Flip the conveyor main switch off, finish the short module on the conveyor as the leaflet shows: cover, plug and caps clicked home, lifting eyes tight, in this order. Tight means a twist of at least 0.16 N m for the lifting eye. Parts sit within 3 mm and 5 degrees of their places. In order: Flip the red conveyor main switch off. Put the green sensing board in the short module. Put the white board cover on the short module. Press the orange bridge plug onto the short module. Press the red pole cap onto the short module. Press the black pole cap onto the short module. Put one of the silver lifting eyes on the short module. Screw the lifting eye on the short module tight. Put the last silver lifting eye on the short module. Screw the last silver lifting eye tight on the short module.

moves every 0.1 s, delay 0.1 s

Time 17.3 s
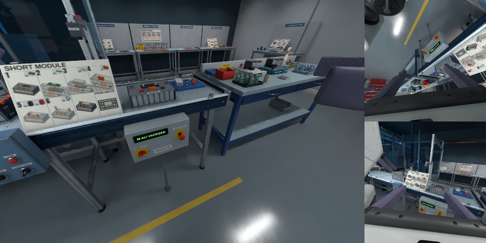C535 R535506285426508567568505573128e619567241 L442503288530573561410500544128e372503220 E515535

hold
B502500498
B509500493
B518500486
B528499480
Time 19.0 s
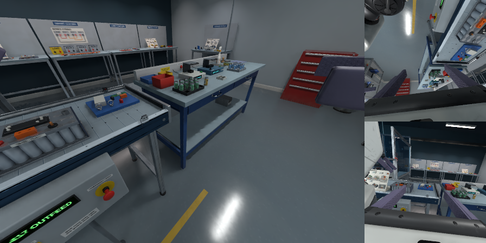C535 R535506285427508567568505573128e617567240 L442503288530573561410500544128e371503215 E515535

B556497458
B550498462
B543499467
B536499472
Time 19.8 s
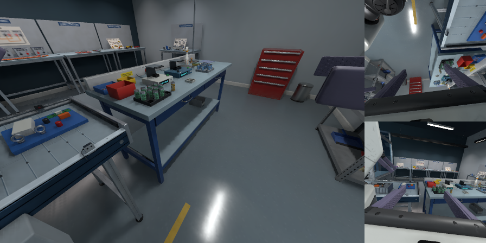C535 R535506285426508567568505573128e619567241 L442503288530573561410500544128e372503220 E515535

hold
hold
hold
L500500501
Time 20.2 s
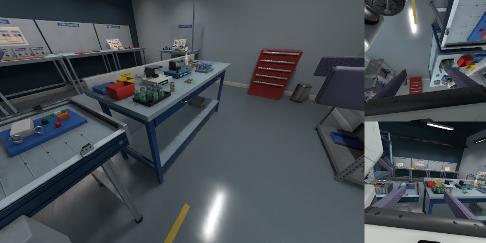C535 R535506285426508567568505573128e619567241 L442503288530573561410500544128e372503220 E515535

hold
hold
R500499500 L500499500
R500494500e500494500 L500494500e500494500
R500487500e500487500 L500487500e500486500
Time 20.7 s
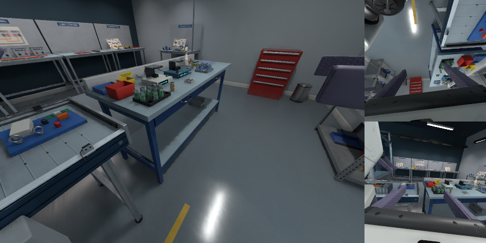C535 R535506285426508567568505573128e619567241 L442502288530573561410500544128e372503220 E515535

R500480500e500480500 L500481500e500480500
R500475500e501475501 L500476500e501477499
R500474500e501474502 L500474500e502476499
R500477500e501476501 L500476499e501477500
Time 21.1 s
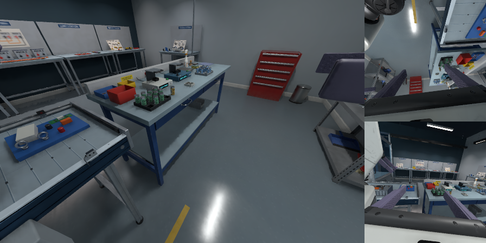C535 R535504285426508567568505573128e619565242 L442501288530573561410500544128e373502220 E515535

R500480500e500479500 L500479500e500479500
R500481500e500481500 L500481500e500480500
R500481500e500482500 L500482500e500481500
R500480500e500481500 L500481500e500481500
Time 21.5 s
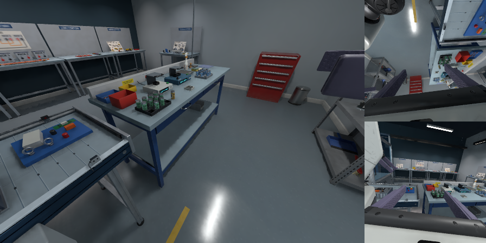C535 R535504285426508567568505573128e619565242 L442501288530573561410500544128e373502220 E515535

R499481500e500481500 L500481500e499481501
R499481500e500481500 L500480500e500480501
R500482500e500482499 L500482500e499481500
R501486500e498487497 L500486500e497484501
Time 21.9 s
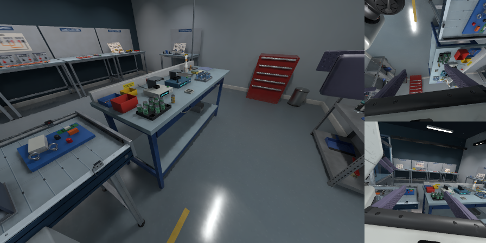C535 R535504285426508567568505573128e619565242 L442501288530573561410500544128e373502220 E515535

R500493500e498494498 L500493500
hold
hold
hold
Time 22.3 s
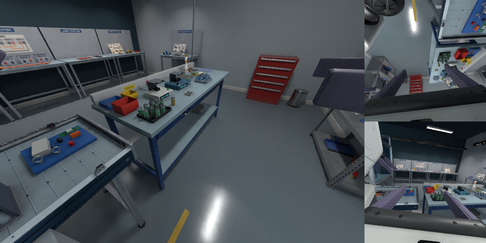C535 R535506285426508567568505573128e619567241 L442503288530573561410500544128e372503221 E515535

hold
hold
B500500502
B501500506
B502500512
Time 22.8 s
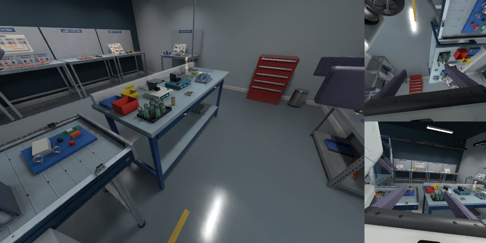C535 R535506285426508567568505573128e619567242 L442503288530573561410500544128e372503221 E515535

R500500500 B503500517
B505500523
B506500528
B507500533
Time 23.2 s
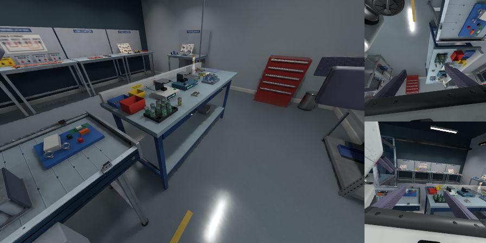C535 R535506285426508567568505573128e619567241 L442503288530573561410500544128e372503221 E515535

B507500538
B508501543
L499500500 B509501548
R499500501 L499500500 B510500552
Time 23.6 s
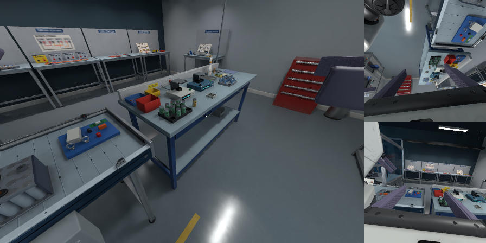C535 R535506285426508567568505573128e619567241 L442503288530573561410500544128e372503221 E515535

B511500556
B512501560
B513501564
B514501568
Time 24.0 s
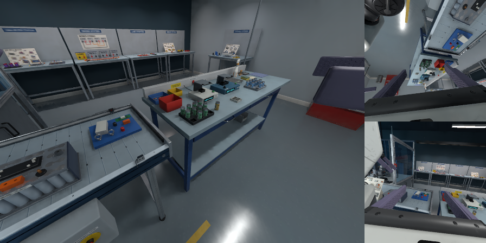C535 R535506285426508567568505573128e619567242 L442503288530573561410500544128e372503221 E515535

B514501571
B514501573
L499500500 B515501576
B515501578
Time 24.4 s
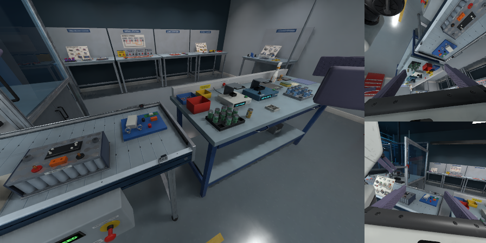C535 R535506285426508567568505574128e619567242 L442502288530573561410500544128e372503221 E515535

B516501580
B516501581
B516501583
B516501584
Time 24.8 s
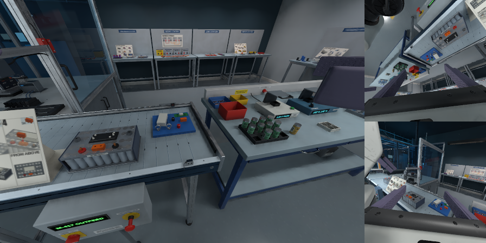C535 R535506285426508567568505574128e619567237 L442502288530573561410500544128e372504224 E515535

B517501584
B517502584
B516502583
B516501583
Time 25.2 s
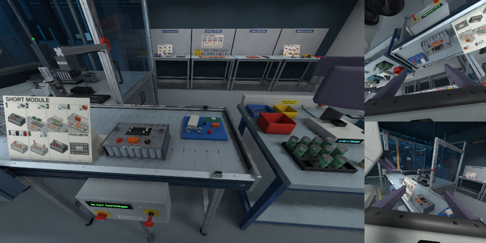C535 R535506285426508567568505574128e619567236 L442502288530573561410500544128e372503224 E515535

B516501582
B516501580
B516501578
B515501577
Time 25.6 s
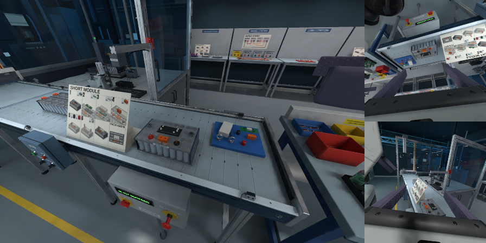C535 R535506285426508567568505574128e619567241 L442502288530573561410500544128e372504221 E515535

B514501575
B514501571
B514501568
B513501565
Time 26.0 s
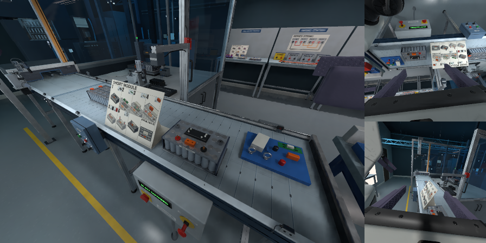C535 R535506285426508567568505574128e619567238 L442502288530573561410500544128e372504223 E515535

B512501561
B511500557
B510500553
L501500500 B509501549
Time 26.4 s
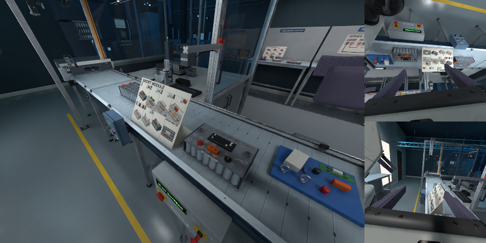C535 R535506285426508567568505573128e619567238 L442502288530573561410500544128e372503223 E515535

B509501544
B508500540
B507500535
B506500529
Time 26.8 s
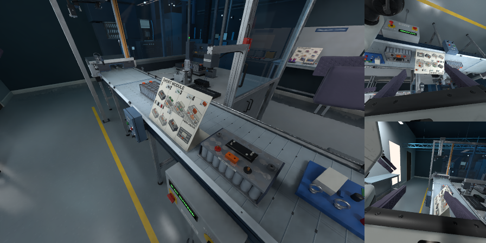C535 R535506285426508567568505573128e619567239 L442503288530573561410500544128e372503222 E515535

B505500524
B503500519
R501500499 B502500513
L501500500 B502500507
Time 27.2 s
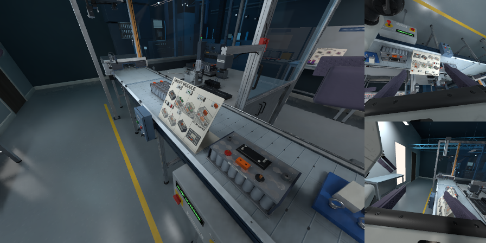C535 R535506285426508567568505573128e619567241 L442503288530573561410500544128e372503221 E515535

hold
hold
hold
hold
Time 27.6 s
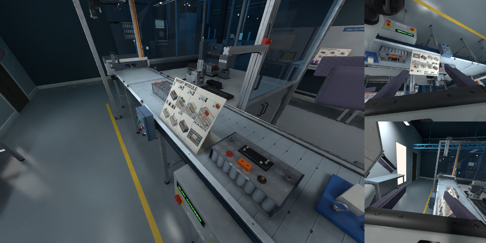C535 R535506285426508567568505573128e619567241 L442503288530573561410500544128e372503221 E515535

E489502
E464507
E431513
E399519
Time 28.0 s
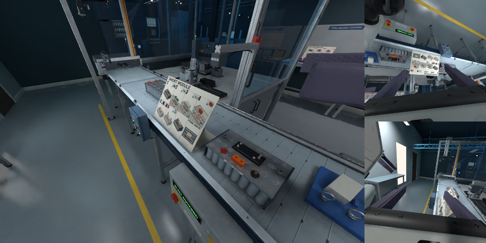C536 R530505288421508561561505579128e617567252 L437502283525573563407500536128e373503210 E510536

E378523
E371524
E379522
E401518
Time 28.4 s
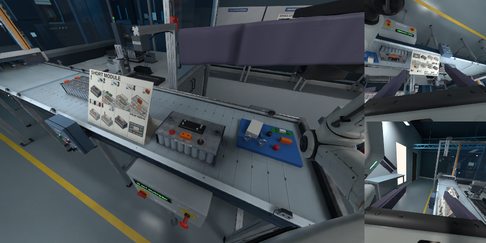C541 R497504297401508514514505599128e590565309 L419500247490573567401500485128e399501152 E481542

E435512
hold
hold
hold
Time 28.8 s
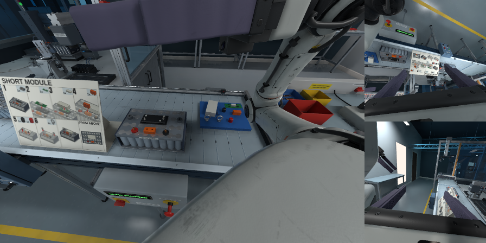C544 R478502295401508485485505599128e564564333 L417499224471573562409500458128e426500127 E464545

hold
hold
hold
L496510504499501495460
L492522508497502488460
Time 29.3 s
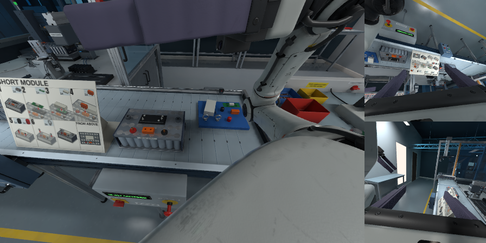C544 R478502294402508485485505599128e564564333 L417500224472574562410501457128e426500127 E464545

L487537513495503481460
L486549516493503475500
L487557517492501473460
L489561518491500473460
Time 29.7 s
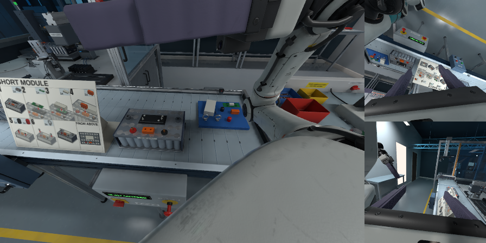C544 R478502294402508485485505599128e564564333 L411521231504584554414531459071e410507133 E464545

L491562518492500475473
L491562517492499476500e474524514
L493561517494500478500e480521512
L495561518497501479500e483519512
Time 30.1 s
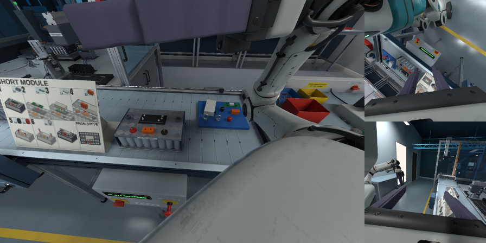C544 R478502294402508485485505599128e564563333 L408545238534583545429553455044e399515138 E464545

L498560518502503479500
L500560518506503480500
L502560518510502481500
L504560517512500482500
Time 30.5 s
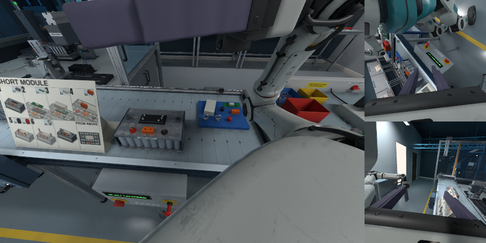C544 R478502294402508485485505599128e564563333 L408572246561565545448576461044e392524144 E464545

L505560515513496485500
L506561512513493487500
L506562507512490490500
L506563504510487492500
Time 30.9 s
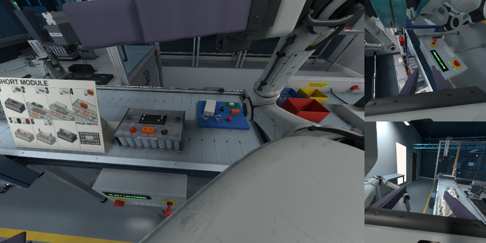C544 R478502294402508485485505599128e564563333 L411603252570535562473594477044e387540151 E464545

L507563502507486493500
L507563501505485493500
L507563503506483494500
L506563505507482494500
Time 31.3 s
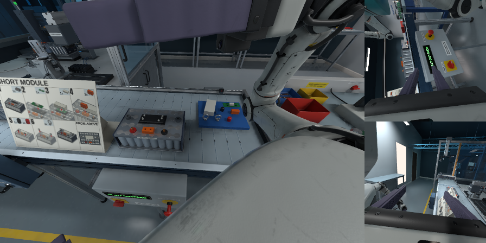C544 R478502294402508484485505599128e564563333 L414627253559522578488598482044e388553153 E464545

L505563510509480495500
L505561513510477497500
L507557510509476499500
L509552507507477500500
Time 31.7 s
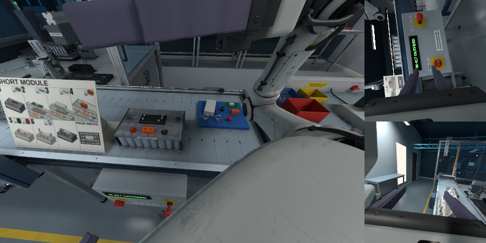C544 R478502294402508484485505599128e564563333 L416655257533506594499600494044e401582158 E464545

L510540504504481500500
L508526501502487500500
L504512500501493500500
hold
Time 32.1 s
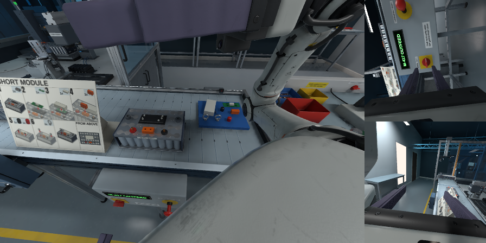C544 R478502294402508484485505599128e564563333 L420671258508499600500600501044e423601165 E464545

hold
L499500500
hold
L500500502
L500500510
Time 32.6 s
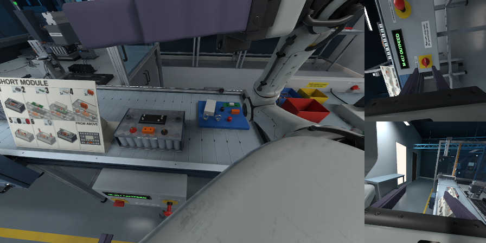C544 R478502294402508485485505599128e564563333 L420671258508499600500600501044e423601165 E464545

L501500519
L502501530
L503501539
L503500542
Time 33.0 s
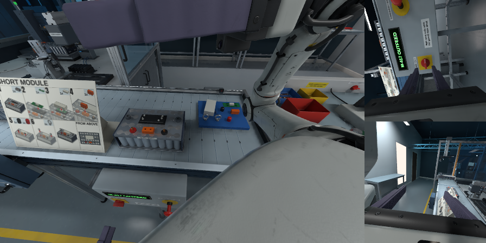C544 R478502294402508484485505599128e564563333 L421671268508499600500600501044e424604172 E464545

L503500538499500501500
L502500529
L501500520
L501501509
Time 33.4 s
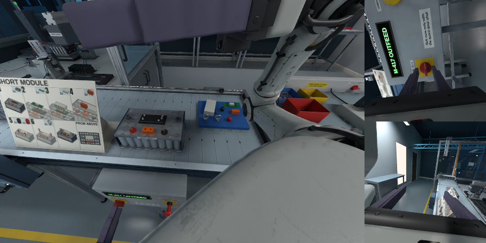C544 R478502294402508485485505599128e564563333 L422671282508500600500600501044e424606179 E464545

L500500503
hold
L500500500500500500463
hold
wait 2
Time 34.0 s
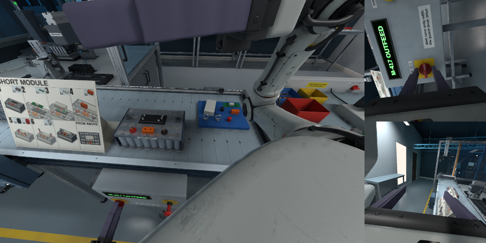C544 R478502294402508485485505599128e564563333 L422671285508500600500600500044e425606181 E464545

hold
hold
hold
hold
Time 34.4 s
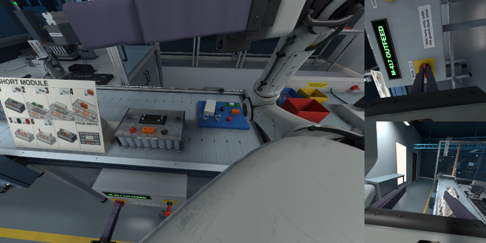C544 R478502294402508484485505599128e564563333 L422671285508500600500600500009e425606181 E464545

L500500500500500500497
L500500500500500500504
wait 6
L500500500499500486500e496498503
L500500500498500471500
L500500500497500460500
L500500500496500452500
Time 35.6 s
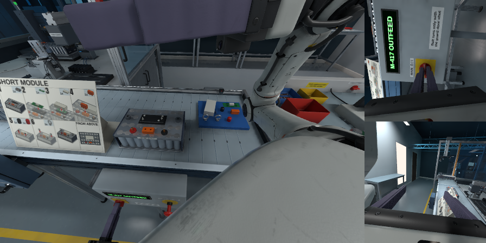C544 R478502294402508485485505599128e564564333 L422671285508500600537593497009e423606182 E464545

L500500500496500449500
L500500500496500449500
L500500500496500452500
L500500500497500456500
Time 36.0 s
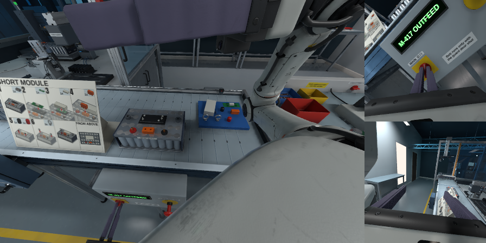C544 R478502294402508484485505599128e564564333 L422671285508500600591541493009e421605183 E464545

L500500500497500465500
L500500500498500475500
L500500500499500486500
hold
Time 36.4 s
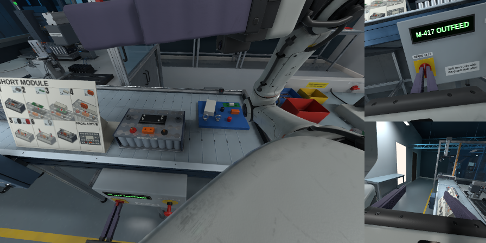C544 R478502294402508484485505599128e564564333 L422671285508500600600502492009e420605183 E464545

hold
L500500500500500500535
R500501501500500499460 L500500498
R503507506501501493460 L499500490
R508515513503503486460 L498501478499499500500e493495485
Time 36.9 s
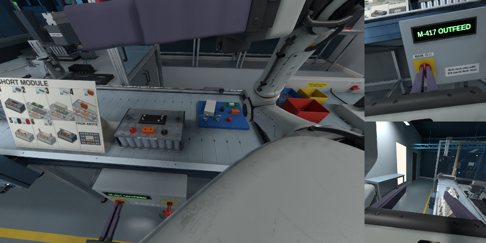C544 R478503295402509484485505599128e564563333 L422671285508500600600500492009e420605183 E464545

R515524522503510479500 L494504462492494498500e489487462
R521531532502518473500 L489507454486489496500
R527533539500526472460 L485509447481485495500
R531533542497532475460 L483511443477482494500
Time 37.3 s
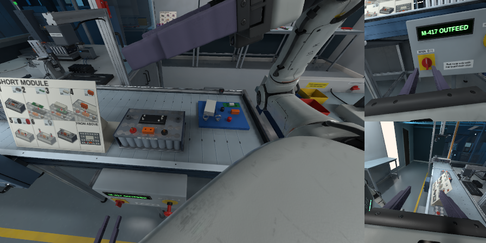C544 R485515307410543504507504600077e578544334 L418674267496515599600496505044e416596161 E464545

R533532541495537479471 L482513442477482493500
R535531539493539482500e523459489 L481513442478482493500e510473457
R535529538492540486500e523462486 L480514441478483494500
R536528537491540489500e509472491 L480514441479484494500
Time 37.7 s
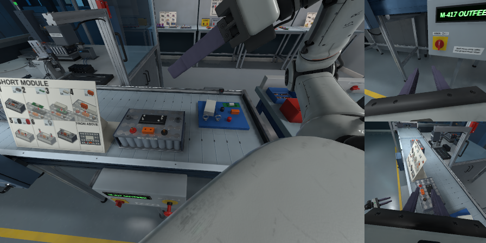C544 R500529325442569542561503580038e588527329 L410679241474550582594493534044e420583141 E464545

R535528535490540491500e502479495 L480513445481484494500
R534528533490541493500e502483496 L482512450483486495500
R534527531491540495500e503486495 L487510461487490497500
R534526530491540497500e505487494 L491507473491493498500
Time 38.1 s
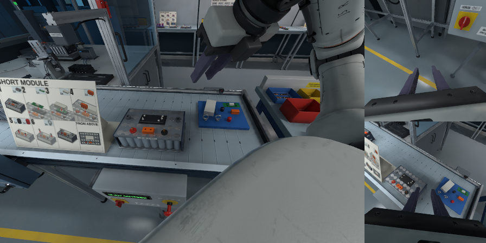C544 R514539338477581554593502536038e590521328 L403684220465571561585497553044e419576135 E464545

R534528530492541499500e507489493 L495504486495496499500
R534529530493541500500e506494495 L498502496498498500500
R535530531494542502500e503499497
R535532532495542502500e503503499 L500500500
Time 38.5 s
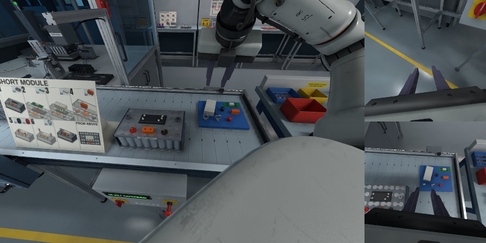C544 R529551352512588546597501474038e592517325 L400686213462577552581500559044e417573135 E464545

R535534534496541503500
R535535535497541503500
R535537536498539502500
R533538537499535501500
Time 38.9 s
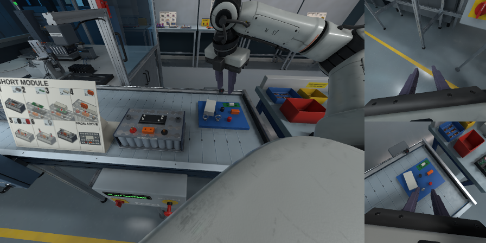C544 R546566366532592525561500421038e593520325 L400686213462577552581500559044e417574135 E464545

R532538538500531501500
R531539538501527500500
R530540538502522500500e487506509
R529540539502517500500e482507512
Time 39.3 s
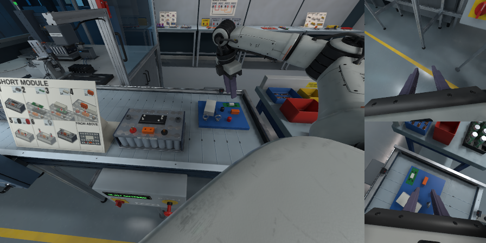C544 R561582382539592505515498401038e590524328 L400686213462577552581500559044e417574135 E464545

R526538538501511500500e479510512
R522537534501505500500e479510510
R515530526
R509521518
